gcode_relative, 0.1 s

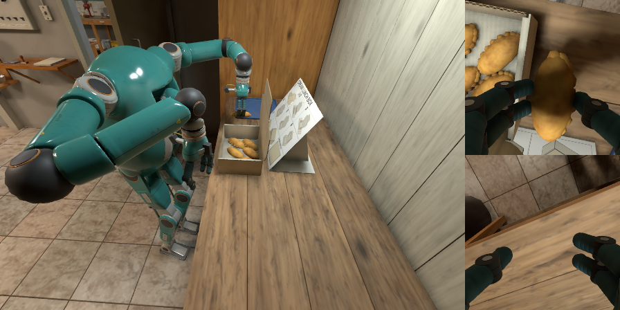R 348 -288 156, 1 0 -100, 17 99 0, 58, tips 0 -38 145, 12 37 147, -12 37 147. L 372 202 125, -1 -8 -100, -31 95 -7, 36, tips 0 37 145, 12 -15 146, -12 -17 146. Base. Camera 542 -701 599, -17 76 -62, 97 23 2

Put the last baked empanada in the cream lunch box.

T1 G91 G1 X0.0 Y0.0 Z0.0 A0.0 B0.0 C0.0 S58.6
T2 G91 G1 X3.9 Y-33.7 Z0.0 A-0.6 B-0.1 C-6.3 S21.5
